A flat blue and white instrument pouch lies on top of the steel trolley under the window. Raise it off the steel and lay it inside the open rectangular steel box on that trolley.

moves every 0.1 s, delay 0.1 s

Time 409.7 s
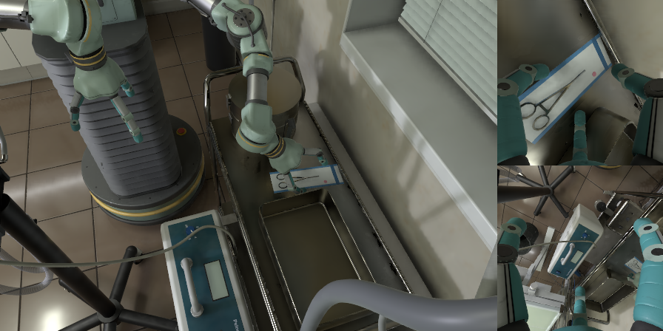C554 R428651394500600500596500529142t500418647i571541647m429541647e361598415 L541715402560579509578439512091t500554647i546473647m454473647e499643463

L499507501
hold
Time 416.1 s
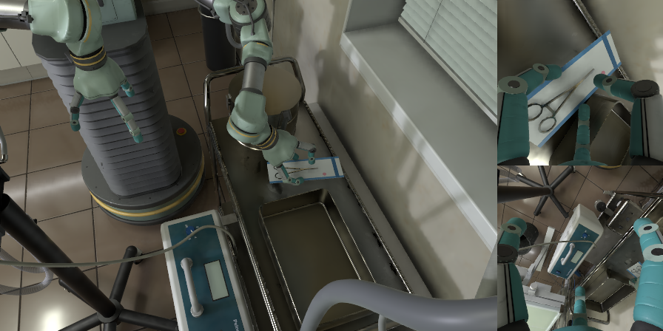C554 R428651394500600500596500529142t500418647i571541647m429541647e361598415 L536704400562579505578438505056t500529644i538487646m463487646e502634465

L498472482503521499500
L498480478504522498500
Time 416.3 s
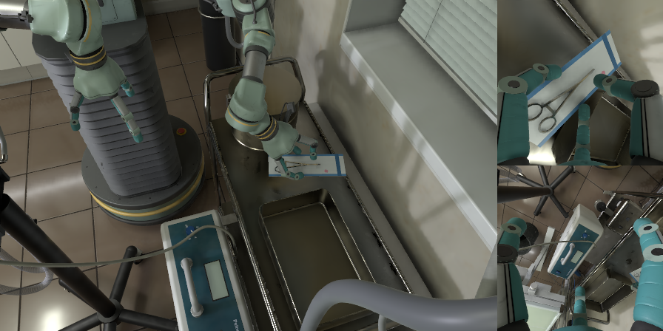C554 R428651394500600500596500529142t500418647i571541647m429541647e361598415 L536697398562578499578438495056t500529644i538487646m463487646e504630466

L499487476503522498500
L498490474503522498500
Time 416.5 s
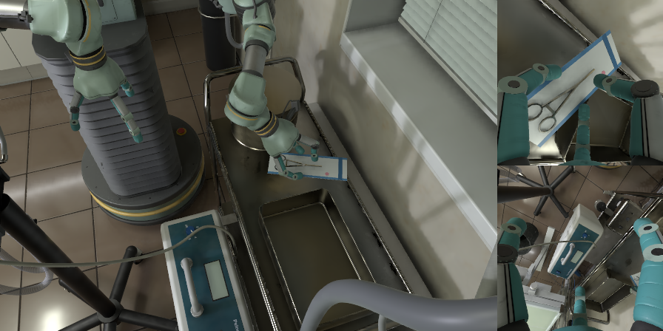C554 R428651394500600500596500529142t500418647i571541647m429541647e361598415 L536693394562578493576438484056t500529644i538487646m463487646e504628467

L498493473502522498500
L498494473502522498500
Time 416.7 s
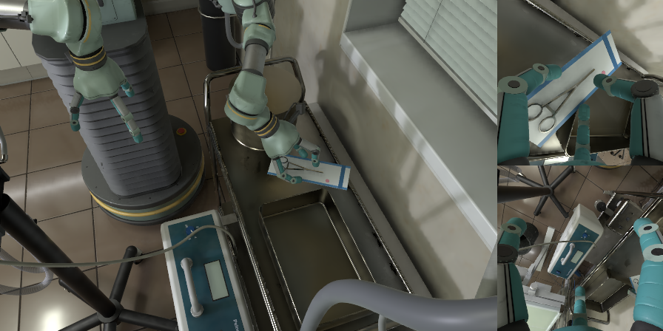C554 R428651393500600500596500529142t500418647i571541647m429541647e361598415 L536692389562577486573437472056t500529644i538487646m463487646e503628466

L499495473502522497500
L499495473502522497500
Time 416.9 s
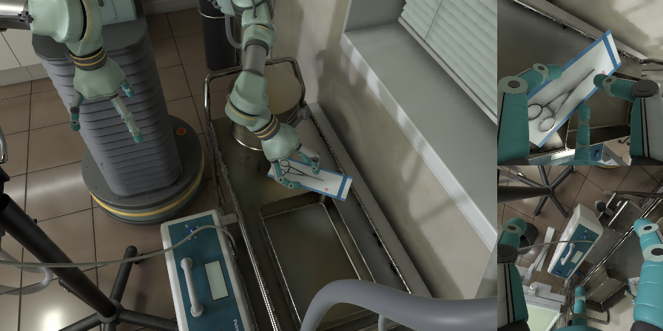C554 R428651394500600500596500529142t500418647i571541647m429541647e361598415 L536691384560577479568437462056t500529644i538487646m463487646e503628466

L498496473502522497500
L498496473502522497500
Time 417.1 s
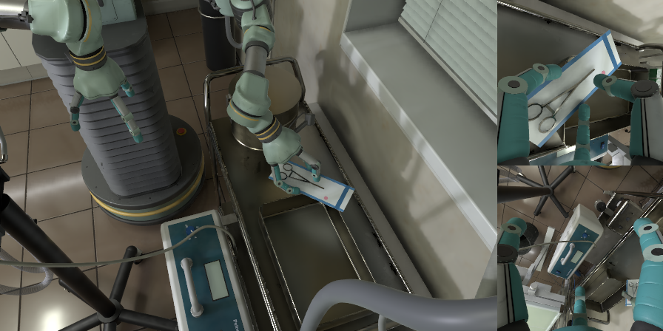C554 R428651394500600500596500529142t500418647i571541647m429541647e361598415 L536690378558576471559436450056t500529644i538487646m463487646e502629464

L498496473501522497500
L499495473501522496500
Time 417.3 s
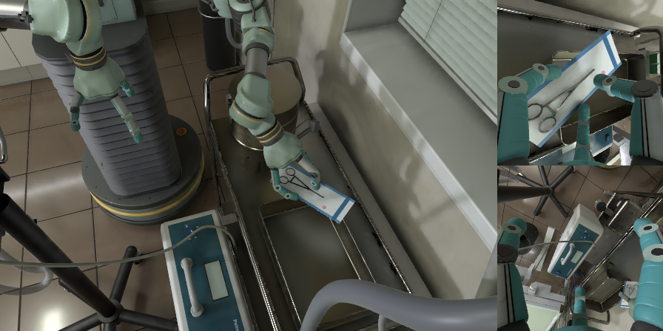C554 R428651394500600500596500529142t500418647i571541647m429541647e361598415 L535690373555576464550436442056t500529644i538487646m463487646e500631463

L499496473501522496500
L498496473501522496500
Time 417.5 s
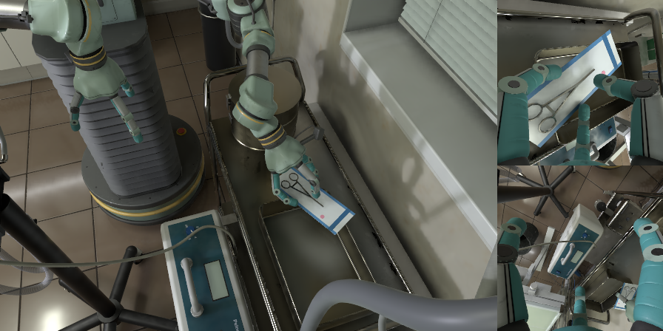C554 R428651394500600500596500529142t500418647i571541647m429541647e361598415 L535690369552575459543436437056t500529644i538487646m463487646e500631462

L498496473500522497500
L499496474500522497500
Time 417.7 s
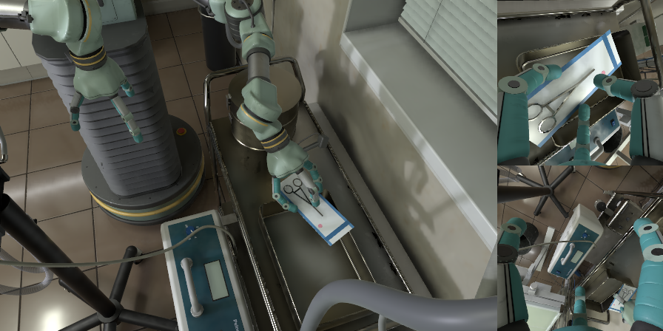C554 R428651394500600500596500529142t500418647i571541647m429541647e361598415 L535689362547574452530436430056t500529644i538487646m463487646e497634459

L499496477500520497500
L499495480500517497500
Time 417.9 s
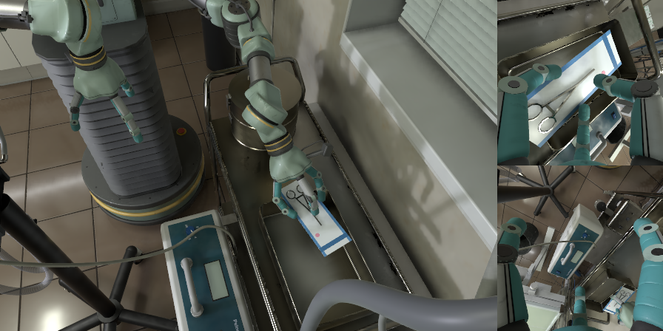C554 R428651394500600500596500529142t500418647i571541647m429541647e361598415 L535689358542574448523436427056t500529644i538487646m463487646e496635458

L498496487500512497500
L497497492499508498500
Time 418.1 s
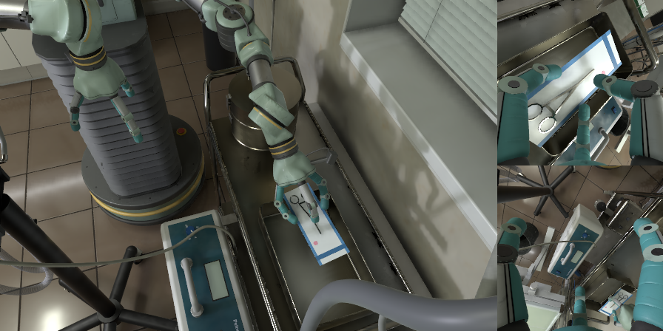C554 R428651394500600500596500529142t500418647i571541647m429541647e361598415 L535689354537574443513435425056t500529644i538487646m463487646e492637455

hold
hold
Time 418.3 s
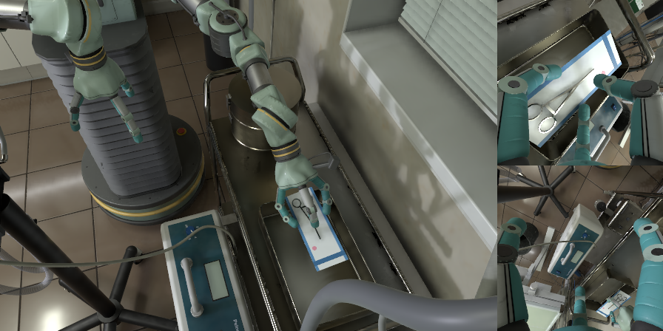C554 R428651393500600500596500529142t500418647i571541647m429541647e361598415 L535689351535573441508435424056t500529644i538487646m463487646e488638452

hold
hold
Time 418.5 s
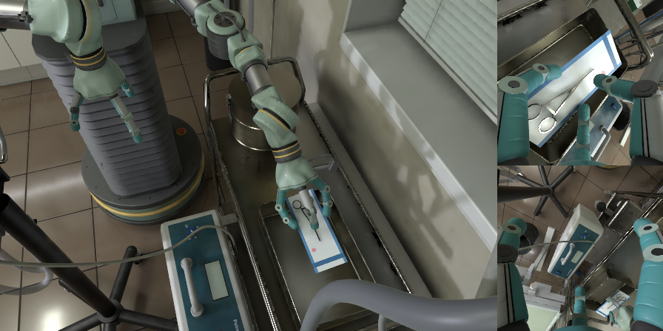C554 R428651394500600500596500529142t500418647i571541647m429541647e361598415 L535689351534573440507435425056t500529644i538487646m463487646e487638451

hold
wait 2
R498498501 L497498504
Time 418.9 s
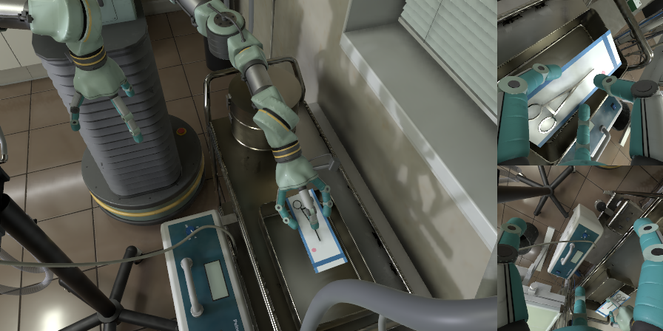C554 R428651394500600500596500529142t500418647i571541647m429541647e361598415 L535689351534573440507435425056t500529644i538487646m463487646e487638451

Re504506501 L497501504e493506495
Re504507502 L497505504e493510495
Re505509504 L497510504e493515495
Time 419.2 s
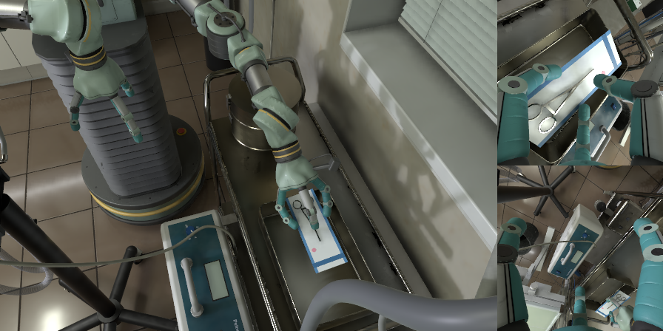C554 R428651394500600500596500529142t500418647i571541647m429541647e361598415 L535689351534573440507435425056t500529644i538487646m463487646e487639451

Re506509507 L497514504e495519496
Re507511508 L497517504e496522497
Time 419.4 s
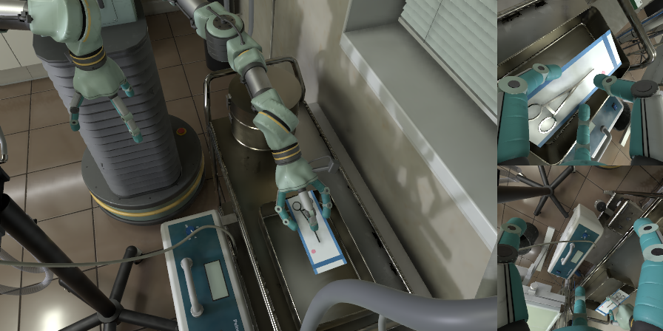C554 R428651393500600500596500529142t500418647i571541647m429541647e361599415 L535691351534573440507435425056t500529644i538487646m463487646e486641451

Re508512509 L497520504e496524497
Re508512510 L497520504e495525497
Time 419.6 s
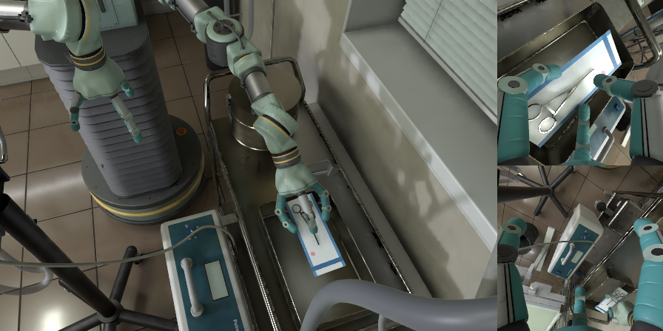C554 R428651393500600500596500529142t500418647i571541647m429541647e362600416 L535695351534573440507435424056t500529644i538487646m463487646e486644451

Re509512510 L497521504e495525497
Re509513510 L496520504e496525497
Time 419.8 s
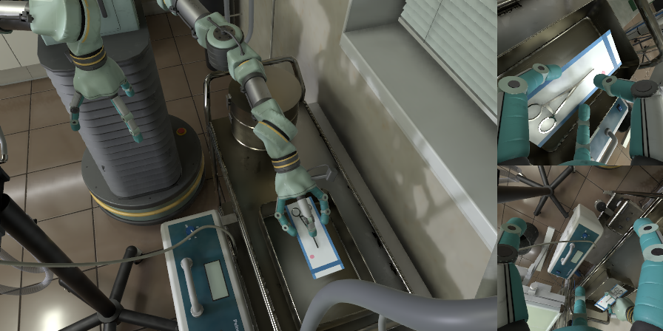C554 R428651394500600500596500529142t500418647i571541647m429541647e362602418 L535699351534573440507435425056t500529644i538487646m463487646e486648451

Re510513510 L497518504e497524498
Re510512509 L497515504e497521498
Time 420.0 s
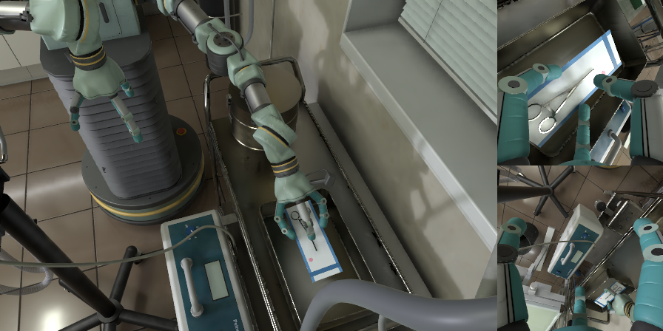C554 R428651393500600500596500529142t500418647i571541647m429541647e363604420 L535703351534573440507435425056t500529644i538487646m463487646e486652451

Re508510508 L497512504e496517497
R498500501 L497506504e497511496
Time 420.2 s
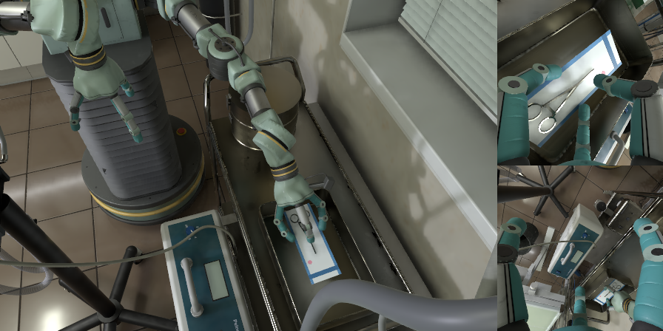C554 R428651393500600500596500529142t500418647i571541647m429541647e364606421 L535706351534573440507435425056t500529644i538487646m463487646e486656451

hold
R498499501e505504501 L497499504e496503497
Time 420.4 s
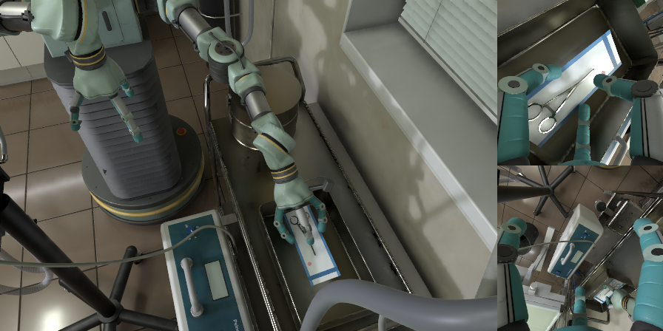C554 R428651393500600500596500529142t500418647i571541647m429541647e365607422 L535708351534573440507435425056t500529644i538487646m463487646e486658451

Re505504501 Le497503497
hold
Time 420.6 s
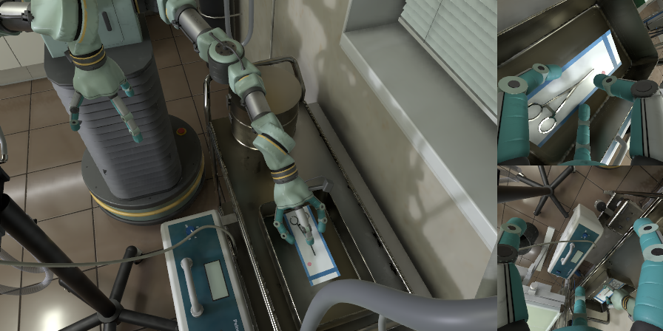C554 R428651393500600500596500529142t500418647i571541647m429541647e365607422 L535708351534573440507435425056t500529644i538487646m463487646e486658451

hold
hold
